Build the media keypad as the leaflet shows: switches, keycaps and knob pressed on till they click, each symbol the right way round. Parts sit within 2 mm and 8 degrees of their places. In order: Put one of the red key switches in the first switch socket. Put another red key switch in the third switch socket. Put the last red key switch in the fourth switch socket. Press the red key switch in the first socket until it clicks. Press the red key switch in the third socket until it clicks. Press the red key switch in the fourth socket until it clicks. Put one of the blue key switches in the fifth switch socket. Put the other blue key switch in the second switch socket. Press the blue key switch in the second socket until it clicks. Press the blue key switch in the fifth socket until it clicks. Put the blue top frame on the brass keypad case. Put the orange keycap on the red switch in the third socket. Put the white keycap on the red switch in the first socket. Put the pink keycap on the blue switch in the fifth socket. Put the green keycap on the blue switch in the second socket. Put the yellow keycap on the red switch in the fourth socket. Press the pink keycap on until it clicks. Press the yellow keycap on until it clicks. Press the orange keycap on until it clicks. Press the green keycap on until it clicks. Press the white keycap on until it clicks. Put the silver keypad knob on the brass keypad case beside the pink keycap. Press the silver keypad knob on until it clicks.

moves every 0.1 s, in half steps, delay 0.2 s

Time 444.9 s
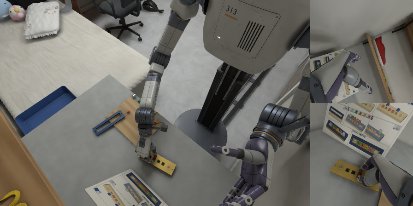C558 R493707302536591480453500412002t516535624i516558626m507545563r490542556l478542551e502654414 L533595263403486482486474595096t515512623i521394624m504394625r487393622l472396602e630655316

Rt500499500i500501500r500499500
R500500500t500497500i500503500r500499500
Rt500496500i499504500
Rt500496500
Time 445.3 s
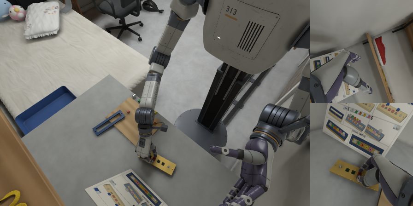C558 R493706302536591481453500412003t515534624i516560626m507545563r490542556l478542551e502654414 L533595263403486482486474595096t515512623i521394624m504394625r487393622l472396602e630655316

hold
hold
R500498500i500501500
R500490500t500501500
R500478500t500501500i500502500m500500502r500500502l500499501
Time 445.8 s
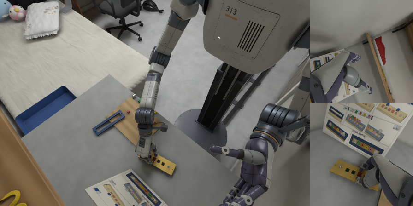C558 R493706302536591481453500412009t515530624i515563626m507545563r490542556l478542551e502654414 L533595263403486482486474595096t515512623i521394624m504394625r487393622l472396602e630655316

R499458502t500499500r500500504l500498504
R496442505t500499500i500501500m499499507r500499503l501497504
R485446523500502500500m499499504r500499506l501499505
R475460543500506500500
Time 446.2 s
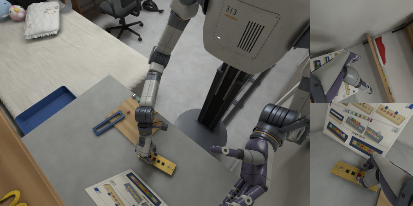C558 R493703302536591481452500412010t515530624i515565626m507545565r490542558l478541552e501654414 L533595263403486482486474595096t515512623i521394624m504394625r487393622l472396602e630655316

R461480570500508500500m500499504r500499504l500500503
R448490587500508500500r500500502
R442500600500508500500r500500502l500500502
R439500601500510500500m500501502
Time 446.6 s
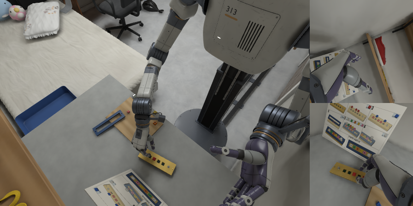C558 R489694309535591479450499414010t515529624i515565626m506543569r490540564l479540557e499653422 L533595263403486482486474595096t515512623i521394624m504394625r487393622l472396602e630655316

R441502602500510500500
R439500601501510498500
R439502603501510498500m500501501
R439500601500510500500
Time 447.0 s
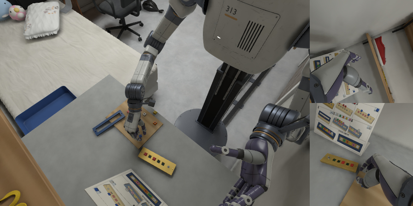C558 R478694328533591477445499417010t515529624i515565626m506543573r490540566l478539559e496648439 L533595263403486482486474596096t515512623i521394624m504394625r487393622l472396602e630655316

R441500602500510500500m500500501
R441500602500510500500
R442504600500510500500
R443510596500510500500
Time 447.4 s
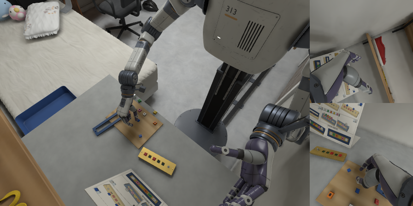C558 R466694347532591475439499421010t515529624i515565626m506544574r490540566l478540559e492639456 L533595263403486482486474596096t515512623i521394624m504394625r487393622l472396602e630655316

R448522587502508501500
R459532569502508501500
R474538545
R484536525
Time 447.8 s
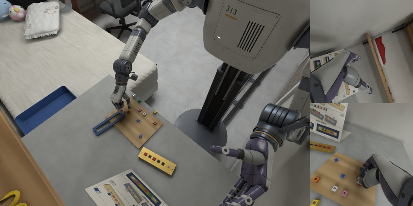C558 R456696365530591473434499425010t515529624i515565626m506543574r490540566l478540559e490628468 L533595263403486482486474596096t515512623i521394624m504394625r487393622l472396602e630655316

R495528509
R499518504
hold
hold
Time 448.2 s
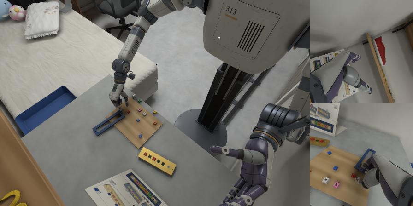C558 R452702371530592473433500426010t515529624i515565626m506543574r490540566l478540559e489626469 L533595263403486482486474595096t515512623i521394624m504394625r487393622l472396602e630655316

hold
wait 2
R511504491
R522510481
R526520481
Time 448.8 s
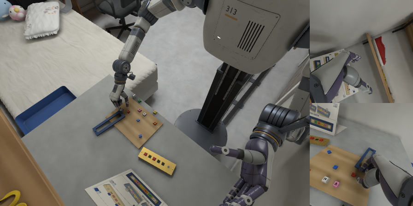C558 R452703371529592473433500426010t515529624i515565626m506543574r490540566l478540559e490627469 L533595263403486482486474595096t515512623i521394624m504394625r487393622l472396602e630655316

R518528487
R508526494
R503518497
hold
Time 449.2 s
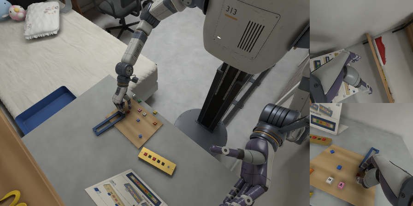C558 R456706369530592473433500426010t515529624i515565626m506543574r490540566l478540559e492630467 L533595263403486482486474595096t515512623i521394624m504394625r487393622l472396602e630655316

hold
hold
Rt499504500i500494500
hold
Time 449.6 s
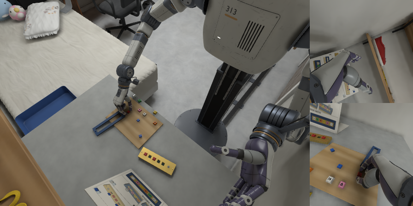C558 R456709368529592473433500426010t515529624i515565626m506543574r490540566l478540559e493632466 L533595263403486482486474595096t515512623i521394624m504394625r487393622l472396602e630655316

Ri501494500
Rt501503500i501494500
Rt500501501i500497500
Rt501503499i501495498m500500499
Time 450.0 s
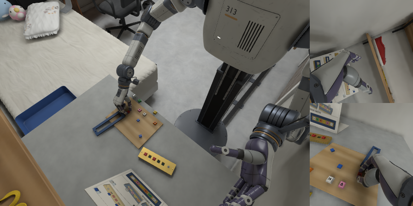C558 R456709368529592473433500426004t515533624i516560626m506543574r490540566l478540559e493632466 L533595263403486482486474595096t515512623i521394624m504394625r487393622l472396602e630655316

Rt501508497i501492496m500500497r500500497l501500498
Rt501509497i501492497
Rt501510498i501492498m500500497r500500497l501500497
Rm500500497r500500497
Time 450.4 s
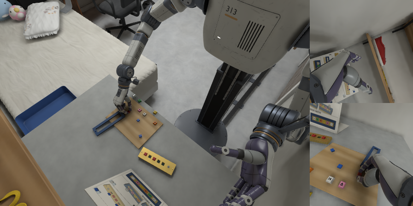C558 R456709368529592473433500426002t515533624i516557625m506543572r490540564l479540558e493632466 L533595263403486482486474595096t515512623i521394624m504394625r487393622l472396602e630655316

Rm500500497l500500498
Rm500500497r500500497l500500498
hold
R500500500t500508497m500500497r500500497l500501498
R500492500
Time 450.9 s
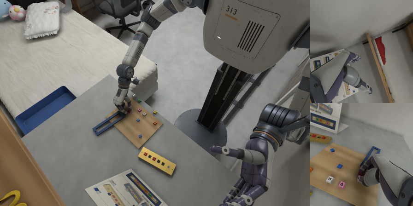C558 R456708368529592473433500426002t515534625i516557626m506544568r490540560l479540555e493632466 L533595263403486482486474595096t515512623i521394624m504394625r487393622l472396602e630655316

R500478500m500500497r499501498l500501498
R498454499
R501434496m500501498r500501499l500501498
R509434482498498499500
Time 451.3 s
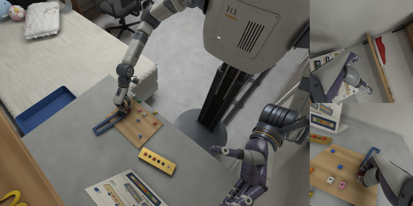C558 R456706368530592473433500426002t514534624i516557626m507544565r490541558l479541552e493631467 L533595263403486482486474595096t515512623i521394624m504394625r487393622l472396602e630655316

R521448462500496500500t502508498m500501498r500501499
R536472433500492500500
R551488411501490498500
R560498395499490498500
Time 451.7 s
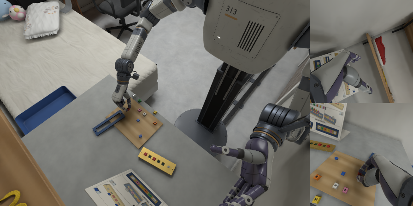C558 R459695364530592473434499425002t515534624i516557626m507545563r490542557l478542551e492628469 L533595263403486482486474596096t515512623i521394624m504394625r487393622l472396602e630655316

R561498391500490500500
R560500393500490500500
R562500393500488500500
R563500391500488500500
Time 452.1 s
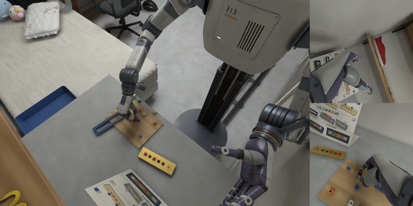C558 R469694345532591475439500421002t515534624i516557626m507545562r490542556l478542551e494639456 L533595263403486482486474595096t515512623i521394624m504394625r487393622l472396602e629655316

R561500391499488502500
R561500391499490502500
R560500393500490500500
R559508398500490500500
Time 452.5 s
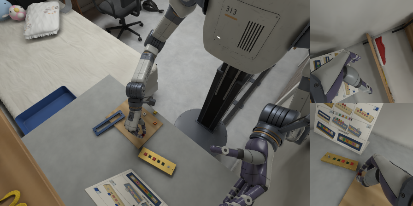C558 R481694324534592478445500416002t515534624i516557626m507545562r490542556l478542551e496649439 L533595263403486482486474595096t515512623i521394624m504394625r487393622l472396602e629655316

R554518407500490500500
R545528426
R530532446498496499500
R517528472
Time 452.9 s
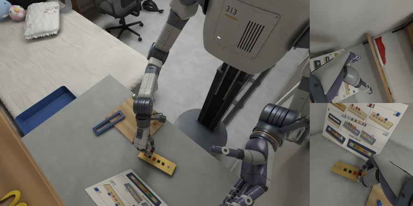C558 R492697306535592481451500413002t515534624i516557626m507545562r490542556l478542551e500653420 L533595263403486482486474595096t515512623i521394624m504394625r487393622l472396602e629655316

R505518489499498502500
hold
hold
hold
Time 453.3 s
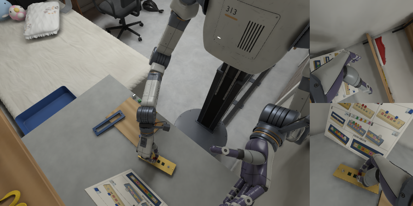C558 R495701300535592481452500412002t515534624i516557626m507545562r490542556l478542551e502654413 L533595263403486482486474595096t515512623i521394624m504394625r487393622l472396602e630655316

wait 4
R507500498500502500500
R514502494500504500500
R519504491500506500500
R517510490500506500500
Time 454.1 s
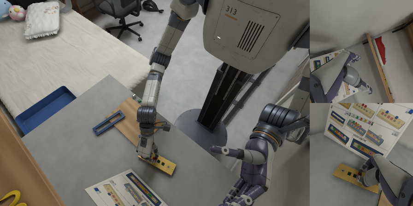C558 R495701300535592480452500412002t515534624i516557626m507545562r490542556l478542551e503654413 L533595263403486482486474595096t515512623i521394624m504394625r487393622l472396602e630655316

R512518493
R505526497
R500524500
R500518500
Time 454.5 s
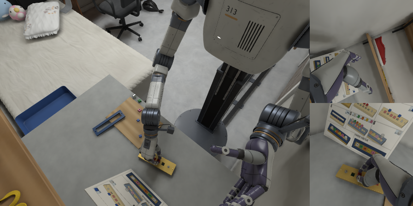C558 R498704299534592480449500414002t515534624i516557626m507545562r490542556l478542551e506655412 L533595263403486482486474595096t515512623i521394624m504394625r487393622l472396602e630655316

R500510500
R500506500
R500504500
hold
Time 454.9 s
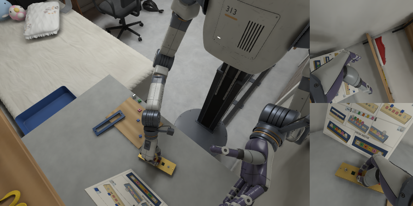C558 R498706299534592479449500414002t515534624i516557626m507545562r490542556l478542551e507656411 L533595263403486482486474595096t515512623i521394624m504394625r487393622l472396602e630655316

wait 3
R500502500
R500500500t500506498i501494498r500501499
Rt500502499i500498499r500501500
Rt500499500i500501500r500499500
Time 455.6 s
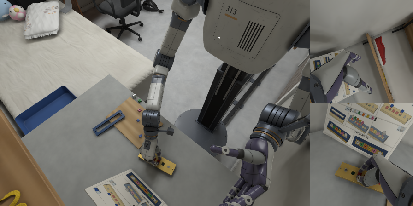C558 R498706299534592479449500414002t515534624i516557626m507545562r490542556l478542551e507656411 L533595263403486482486474595096t515512623i521394624m504394625r487393622l472396602e630655316

Rt500497500i500503500r500499500
Rt500495500i499505500
hold
hold
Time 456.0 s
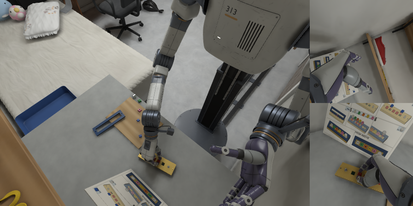C558 R498706299534592479449500414006t515532624i516560626m507545562r490542556l478542551e507656411 L533595263403486482486474595096t515512623i521394624m504394625r487393622l472396602e630655316

Ri500501500
R500498500
R500494500
R500490500t500505501i501494500m500498512r500499510l501497509
R500478500
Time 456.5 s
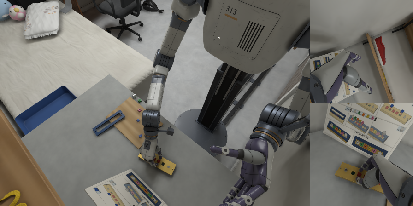C558 R498706299534592479449500414011t515528624i515563626m507545562r490542556l478542551e507656411 L533595263403486482486474595096t515512623i521394624m504394625r487393622l472396602e630655316

R498470501t500505500i501494500
R493468504503500505500t500506500i501494500
R483474510507500510500t500506500i500494500
R470484516513498520500t500505499i500494499
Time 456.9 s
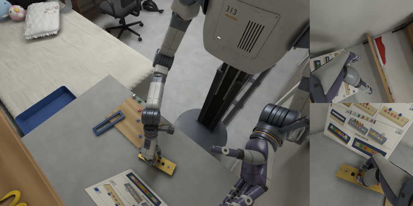C558 R498703299534592479449500414002t515533625i516557626m507543574r490540566l479539559e506655412 L533595263403486482486474595096t515512623i521394624m504394625r487393622l472396602e630655316

R458490523517498528500t500506499
R452496528520498533500t500502499
R452498528519498535500t500506498i501494498m500500498r500500499l500501499
R458500523518496530500t500504499i501495499m500500497r500500497l500500498
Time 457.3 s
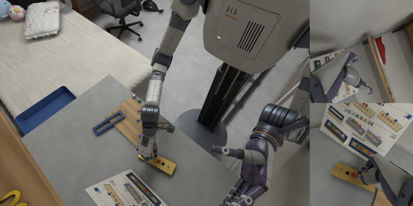C558 R493700302524596486450500414000t515539624i517551626m507543574r490541566l479539560e504655412 L533595263403486482486474595096t515512623i521394624m504394625r487393622l472396602e630655316

R465500519514496525500m500500497l500500497
R476500512510498517500m500500497r500500497l500500497
R487502509t500506499i500496499r500500497
Rt500506499i500497499r500501498l500501499
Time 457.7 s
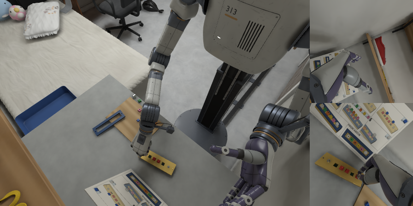C558 R484699307504600497451500413000t515539624i517550625m507543571r490541564l479539558e501653412 L533595263403486482486474595096t515512623i521394624m504394625r487393622l472396602e630655316

Rr500501500
Rt501506498i501495498
Rm500501499r499500500
Rt501505498i501495498l501500499
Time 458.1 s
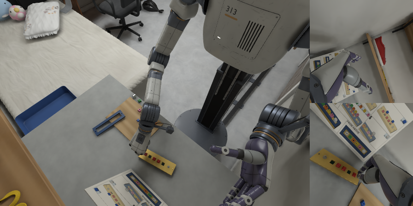C558 R482699308500600499452500413000t515540625i517551626m507543570r490541561l478540556e501653413 L533595263403486482486474595096t515512623i521394624m504394625r487393622l472396602e630655316

Rt500504498r500500499
Ri501496499
hold
hold
R505500497
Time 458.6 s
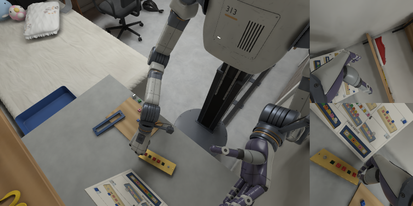C558 R482700308500600499452500413000t515540624i517552626m507544569r490541561l479540555e501653413 L533595263403486482486474595096t515512623i521394624m504394625r487393622l472396602e630655316

R507504496
R507516496
R502528499
R502534501
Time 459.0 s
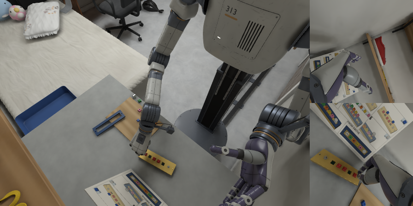C558 R483700308501600499452500413000t515540624i517551626m507544569r490541561l479540555e501653412 L533595263403486482486474595096t515512623i521394624m504394625r487393622l472396602e630655316

R500536500t500504499
R500530500
R499524502502500501500t501506498i501493497
Rt502507498i501493497m500500499r500500499
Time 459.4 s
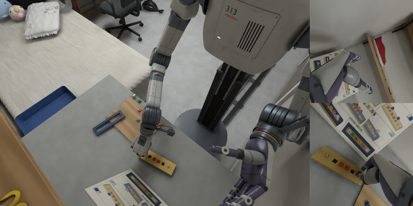C558 R483705307501600499452500412000t515540624i517551626m507544569r490541561l479540555e502654412 L533595263403486482486474595096t515512623i521394624m504394625r487393622l472396602e630655316

Rm500500498r500500498l500501499
R496510505m500500498
R498498506m500500498r500501499l500501499
R499486504
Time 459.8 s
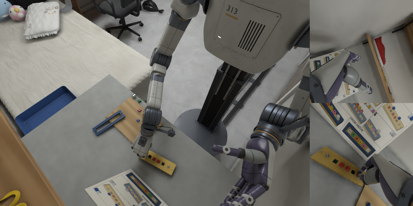C558 R483706307500600499452499412000t514540624i518550625m507544568r490541560l479540554e503654411 L533595264403486482486474596096t515512623i521394624m504394625r487393622l472396602e630655316

R504476501
R525478486t501507498r499500499l500500499
R549488475t501508498m500500499r499500498
R558496467t502509497i501492497m500501498r500501498l500500498e515502471
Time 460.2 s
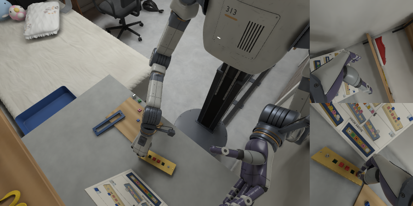C558 R483703307500600500452500412000t514541624i518549625m507544566r490542559l479541554e502654412 L532595263403486482486474595096t515512623i521394624m504394625r487393622l472396602e630655316

R547504474r500501498l500501498e498496479
R525514484m500501498e491496487
R509526496m500500499e499500496
R500530500t502505499i500494498m500500499
